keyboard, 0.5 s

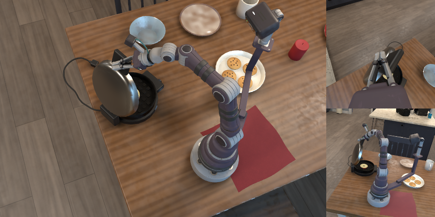R -89 863 567, -79 59 13, 0 -22 97, 0. Camera 1186, 5 90 44, 100 -6 0

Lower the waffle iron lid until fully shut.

> d66 f59 w67 k2 e5 l2
